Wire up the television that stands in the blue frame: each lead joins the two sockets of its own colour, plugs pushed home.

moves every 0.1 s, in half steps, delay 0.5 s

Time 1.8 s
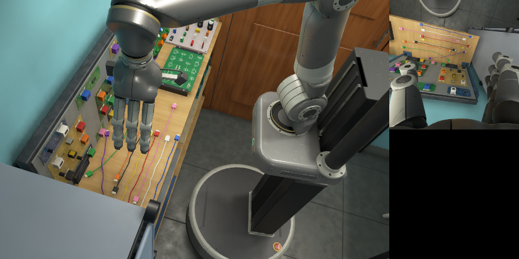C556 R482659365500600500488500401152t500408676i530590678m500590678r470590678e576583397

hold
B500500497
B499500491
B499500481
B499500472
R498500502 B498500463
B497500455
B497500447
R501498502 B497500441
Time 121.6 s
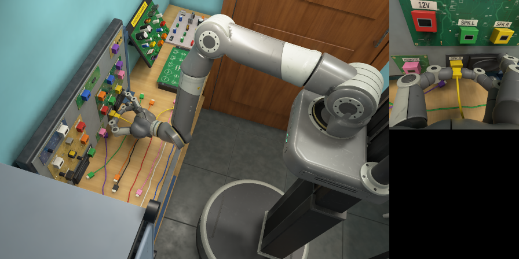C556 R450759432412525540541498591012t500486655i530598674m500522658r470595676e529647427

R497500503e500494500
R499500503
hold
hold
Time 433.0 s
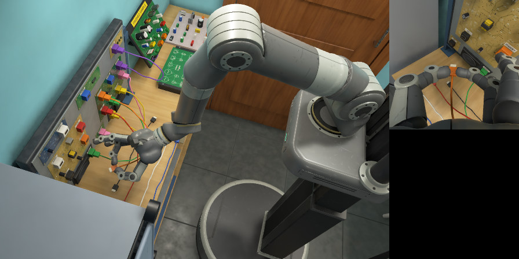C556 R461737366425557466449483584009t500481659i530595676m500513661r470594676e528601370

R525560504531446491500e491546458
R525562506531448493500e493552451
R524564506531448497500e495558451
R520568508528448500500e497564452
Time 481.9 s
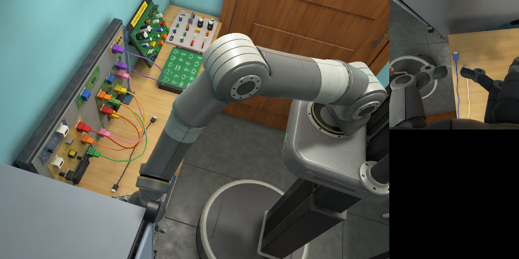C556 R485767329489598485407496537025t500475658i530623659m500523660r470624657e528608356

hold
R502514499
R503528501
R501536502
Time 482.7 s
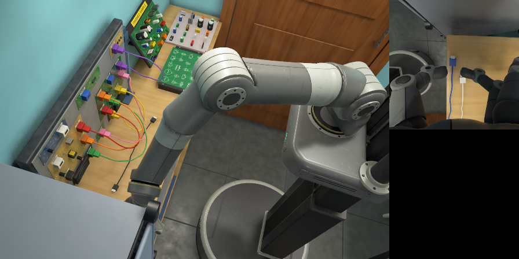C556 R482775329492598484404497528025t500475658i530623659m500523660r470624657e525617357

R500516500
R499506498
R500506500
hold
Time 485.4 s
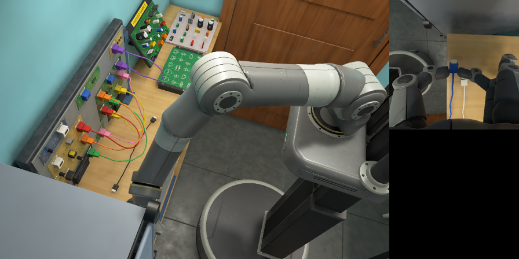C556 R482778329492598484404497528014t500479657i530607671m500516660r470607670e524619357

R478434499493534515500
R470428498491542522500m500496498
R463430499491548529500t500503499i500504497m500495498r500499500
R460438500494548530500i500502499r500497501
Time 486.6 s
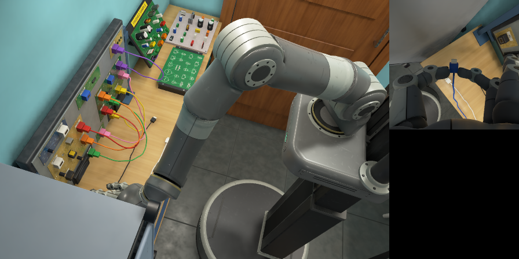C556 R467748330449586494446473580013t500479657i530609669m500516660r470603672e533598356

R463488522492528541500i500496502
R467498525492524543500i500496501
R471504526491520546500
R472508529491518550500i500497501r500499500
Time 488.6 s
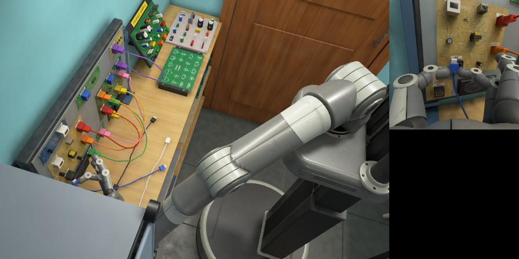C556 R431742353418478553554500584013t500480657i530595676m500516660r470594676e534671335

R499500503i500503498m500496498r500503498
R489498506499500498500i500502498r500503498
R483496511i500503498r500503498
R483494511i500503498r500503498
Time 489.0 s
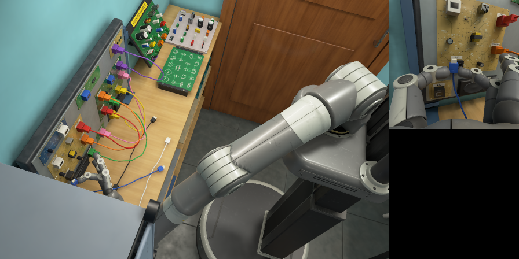C556 R431742353418478553554500584014t500479657i530601673m500517661r470600673e534671335

R486496509
R486496509
R485496512
R487496511
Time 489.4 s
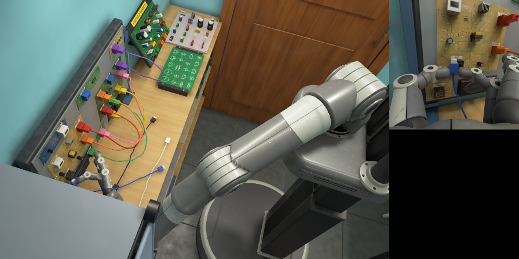C556 R431742354418478553554500584014t500479657i530606671m500517661r470606671e534671335

R494498506
R508500497i500499501r500499501
R517502494i500497502r500497502
R514502493
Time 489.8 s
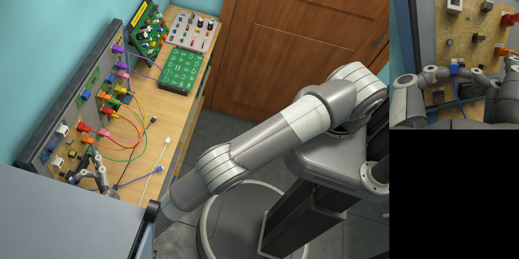C556 R428741355418479553554500584013t500480657i530609669m500517659r470609669e533671336

Ri500499501r500499501
R501502497i500501499r500501499
Ri500502498r500502499
Rr500502498
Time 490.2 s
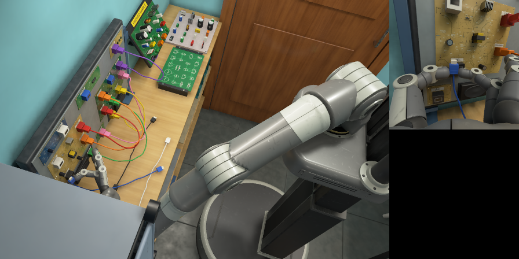C556 R428741355418479553554500584014t500479657i530609668m500517660r470609668e533671336

R502498499
hold
hold
hold
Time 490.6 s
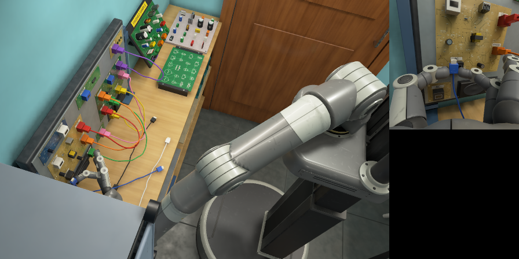C556 R430741354418479553554500584014t500479657i530608670m500517660r470608670e534670335

hold
R503504501491500486500
R503506503482500473500r500500501
R505504502479500467500i500499501r500499501
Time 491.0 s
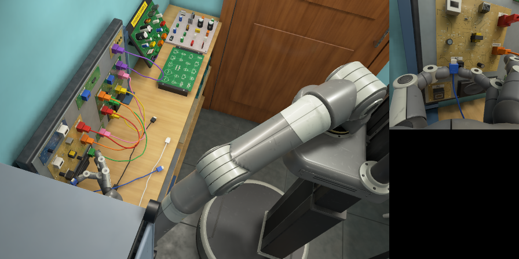C556 R430741354418479553554500584014t500479657i530609668m500517660r470609668e534670335

R508508504478500463500t500503499i500497502m500495498r500496503
R506508504476500464500t500504499i500495503m500494498r500494503
R505508502476500464500t500504498i500493504m500493497r500493504
R505508502478500463500t500505498i500493504r500492504
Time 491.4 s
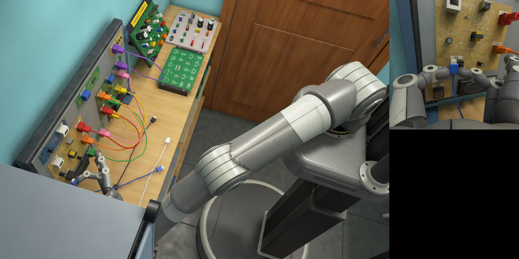C556 R430742354417484553554500584014t500479657i530609668m500517660r470610668e533667335

R505508502477500461500i500493504m500492496r500492504
R506508504475500462500i500493504r500493503
R506506504476500464500i500494503r500495502e485440565
R505508502479500465500
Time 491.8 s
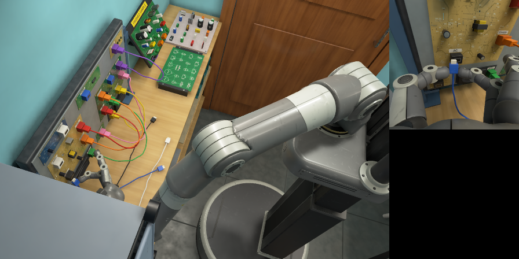C556 R431744355416511553554500584014t500479657i530608669m500516660r470608669e528645337

R505508502480500469500
R499506503487500481500
R491504503
R483502506t500503498m500495498r500499501
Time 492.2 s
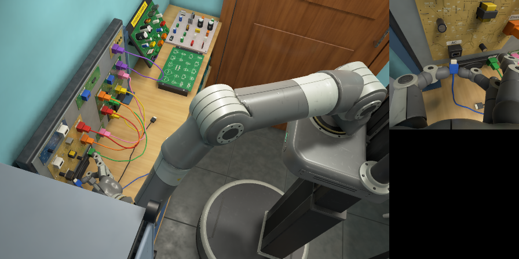C556 R433747355424542549554500584013t500480658i530600674m500516660r470599674e525629348

R479498506t500502499i500503499m500497499r500503499
R483492506i500507497r500507497
R495490504i500508496r500509496
R502488499500498500500i500507496m500496498r500508496
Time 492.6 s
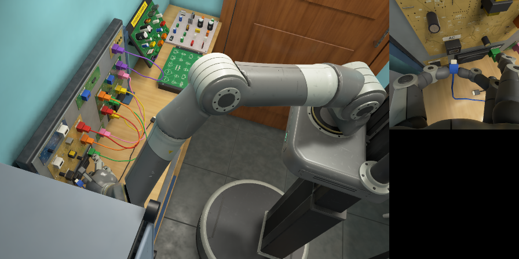C556 R434749355437567540554500584013t500480658i530595676m500516660r470595675e523621359

R508490497500496500500
R506490500500496500500i500504498r500503498
R504488501500496500500
R501486502
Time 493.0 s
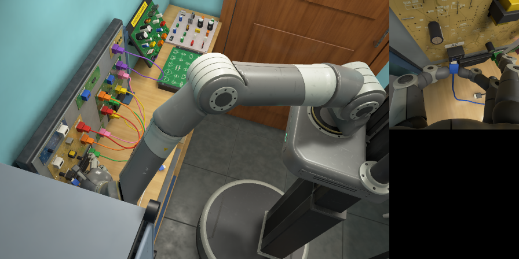C556 R430749356438567540554500584014t500479658i530598675m500517660r470598675e522622360

R501488502500496500500
R499490503500496500500
R497488503501496502500
R499492503507496514500
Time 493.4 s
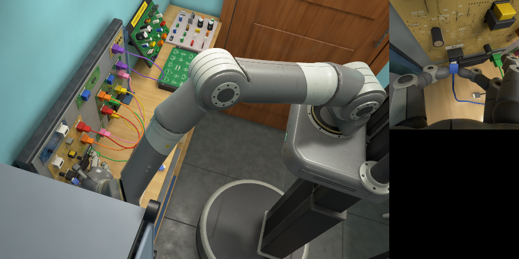C556 R431747356437567538552500586014t500479658i530605671m500517660r470605671e523620361

R499498503513498525500t500503499i500499500m500495498r500499501
R500502500517498530500
R501500502518496532500t500502499m500496498
R499498503516496532500t500503499m500495498
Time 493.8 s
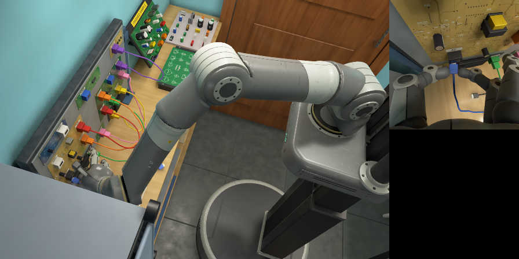C556 R431744356436567537549500587014t500479658i530607670m500517660r470606670e523617362

R500498500516496532500t500502499m500496498e502554465
R500500500516496532500i500501500r500501499
R500502500515496531500
R506502500509498518500
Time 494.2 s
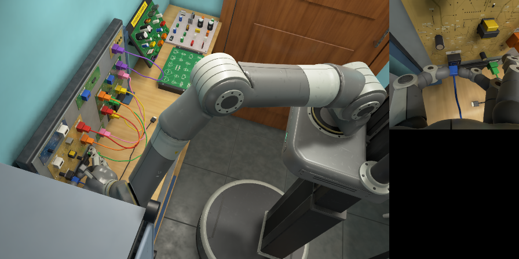C556 R431743357425553540547500588014t500479658i530606671m500517660r470606671e524621355

R512504498
R511504500501500502500
hold
R500500500
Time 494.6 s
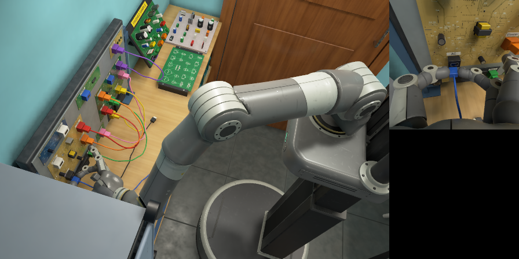C556 R430742357414528542544500590014t500479658i530606670m500517660r470606671e525632347

hold
hold
hold
R511500490t500503499i500501499m500494498r500502499
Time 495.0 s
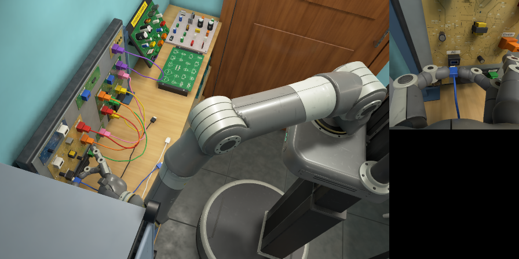C556 R432743357411519542543500590014t500479658i530607670m500517660r470606670e525637344

R521500477t500506497m500490495r500501499
R533500469t500510495i500498501m500484492r500497502
R541500468i500494503m500484491r500493504
R542492476t500511495i500492504r500492505
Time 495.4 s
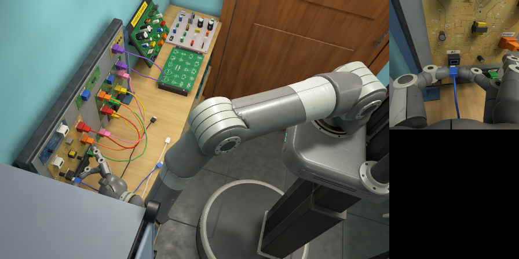C556 R432743357411519542543500590014t500479658i530607670m500517660r470606670e525638344

R544480486501500502500i500492504m500484492r500493504
R544458497502500506500t500512494i500493503m500483491r500495503
R545440501505500507500
R540430505505498507500t500513492i500497502m500479488r500498501
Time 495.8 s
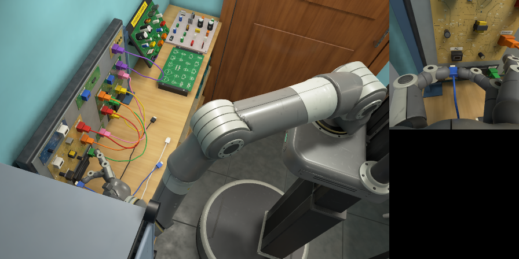C556 R436743352411519542543500590013t500480657i530607670m500516660r470607670e527637341

R536430512503500508500t500515491m500476486r500499500
R531434527505502507500t500517490m500473483e513450502
R528438541508502505500t500519488m500471480r500499500e510452509
R530440559512502504500t500521487i500499500m500468478r500498500e510452511
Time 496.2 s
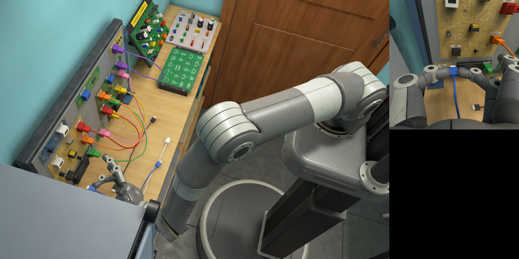C556 R446738349411518542542500591012t500480658i530598674m500515660r470599675e530631336

R534440575514502503500t500521486e511454513
R535440585516502503500e509456518
R533442590516502503500
R529442590516502503500
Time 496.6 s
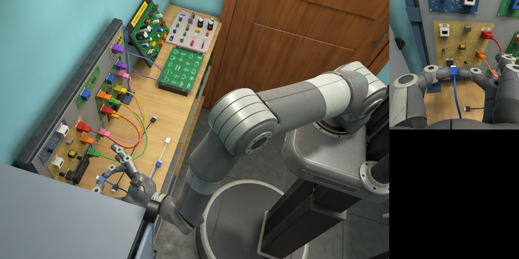C556 R455723351410512541541499591011t500481657i530596676m500515660r470596676e534618335

R525442585516502503500
R523440585516502503500
R523438587516500503500e504466535
R524444589515500501500t500518489i500498501m500472482r500498501e502468540
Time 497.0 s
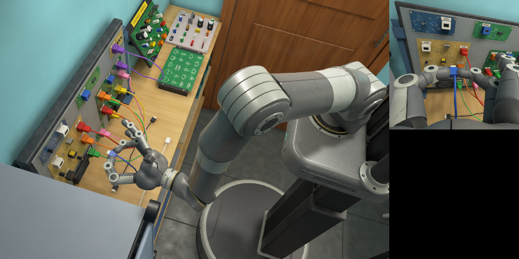C556 R462709367410506542542491590011t500481657i530594676m500515659r470594676e536606338

R525450591515500501500t500515491m500477486e499476539
R525460593513500502500t500513492i500497501m500480489
R528472599513500500500t500510494m500485492
R528480605510500498500i500501500
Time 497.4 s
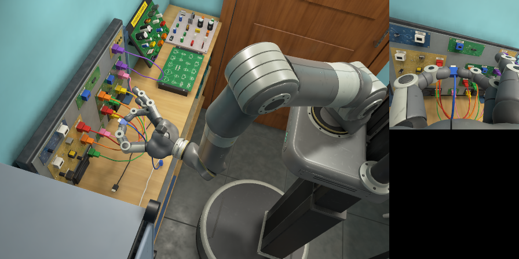C556 R468696387410500543542481588011t500481657i530594676m500515659r470594676e538598344

R528484607510500498500r500501500
R530488604508502499500
R529494598504502499500
R529502592502500499500
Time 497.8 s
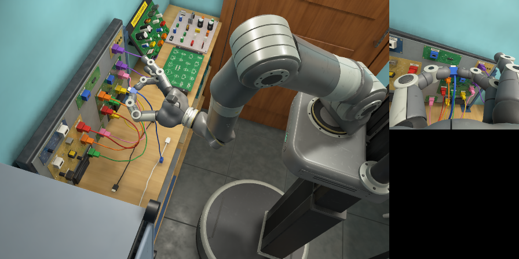C556 R474684407410495542542471586011t500481657i530593677m500515660r470593677e538592353

R530510587
R531520578
R530528564e476544558
R528532537e479544542
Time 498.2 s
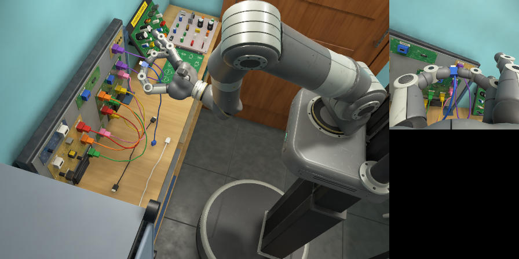C556 R480681431410494542541464584012t500481657i530594677m500516660r470594677e533594365

R527536505
R534544477
R540552458
R528550447t500511494i500501499m500482491r500501500e485548505
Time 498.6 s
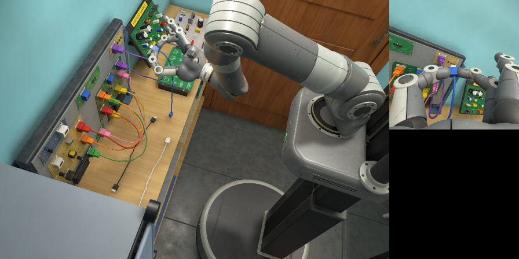C556 R487683450409494542541463583012t500481657i530594677m500516660r470594677e528600380

R511546443t500513492m500479488
R494540430496498499500t500515491m500476486
R482536417492498501500t500512493i500498501m500481490r500497501
R476532406487498500500t500510494m500484492r500498501
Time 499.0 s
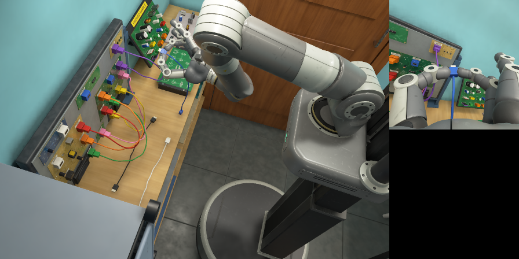C556 R493690454409493542541463583012t500481657i530594677m500516660r470594677e524610388

R474530401483496500500i500499501r500499500e503492461
R476526411481494501500e504492475
R478526429481494501500t500511494i500501499m500483491r500501499e502494482
R472526457477494500500e502492506
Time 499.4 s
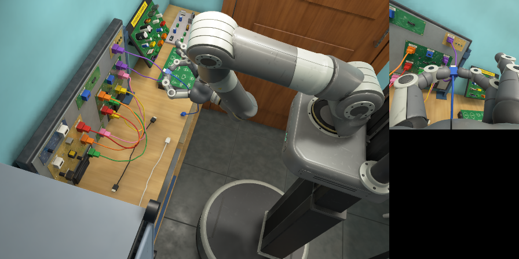C556 R497702439409494542541464584011t500481657i530594676m500515660r470595676e521618386

R462526482474492499500t500510494m500484492
R439524503472490500500t500512493m500481490
R423520516472490500500t500514491i500501500m500478487
R426510525482494496500t500516490m500475485
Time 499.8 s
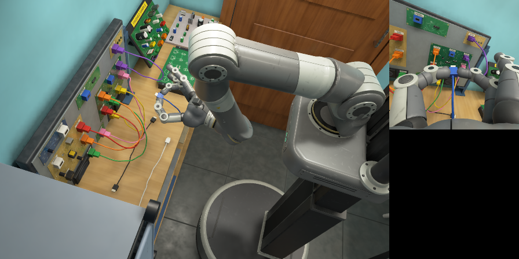C556 R492709418409498540539475588012t500480657i530593677m500515660r470593677e521618377

R438502535493496494500t500518488m500472482
R450498550498498494500t500520487m500470480
R460498566498500494500t500521486m500468478e505488513
R466498566498500494500
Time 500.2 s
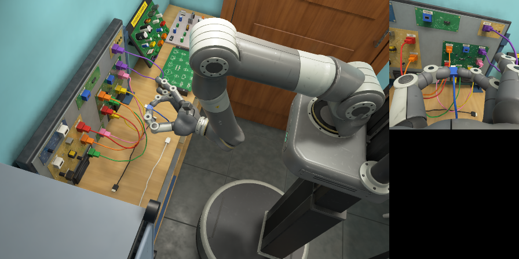C556 R482715413407505535535493593012t500480657i530594676m500515660r470594676e521616381

R471496555500500494500
R472494546499502492500
R475492537497502491500
R481490528497502491500
